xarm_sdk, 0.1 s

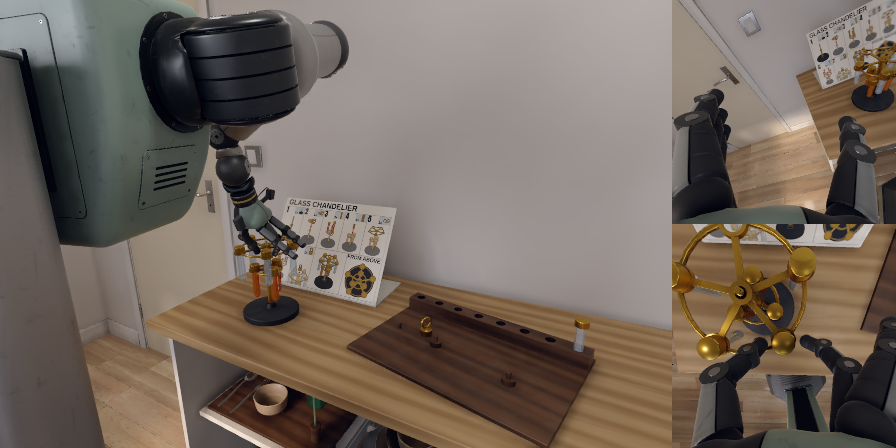R 516 -2 1017, 34 -9 -94, -16 -99 3, 37, tips 0 -29 145, 23 101 130, 0 26 147, -23 102 129. L 424 412 1217, 89 -24 -38, -40 -81 -43, 126, tips 0 76 145, 23 -74 147, 0 -74 147, -23 -74 147. Base. Camera -352 -468 1345, 92 29 -26, 29 -96 -3
right.set_servo_cartesian([515.8, -1.6, 1017.2, 177.9, -20.6, -8.2])
right.set_gripper_position(251)
right.move_thumb(0.0, -28.6, 145.0)
right.move_index(23.0, 100.9, 130.5)
right.move_middle(0.0, 26.3, 146.9)
right.move_ring(-23.0, 102.4, 129.4)
left.set_servo_cartesian([424.2, 411.9, 1217.0, -131.3, -54.7, -69.2])
left.set_gripper_position(850)
left.move_thumb(0.0, 75.7, 144.9)
left.move_index(23.0, -74.1, 146.5)
left.move_middle(0.0, -74.1, 146.5)
left.move_ring(-23.0, -74.1, 146.5)
base.move(0.0, 0.0, 0.0)

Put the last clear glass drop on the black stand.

right.set_servo_cartesian([515.6, -2.3, 1023.4, 177.9, -20.6, -8.2])
right.move_thumb(0.0, -28.4, 145.0)
right.move_index(23.0, 102.7, 129.7)
right.move_middle(0.0, 26.3, 146.8)
right.move_ring(-23.0, 102.3, 129.8)
left.set_servo_cartesian([424.2, 411.7, 1217.1, -131.3, -54.6, -69.2])
base.move(0.1, -0.1, 0.0)
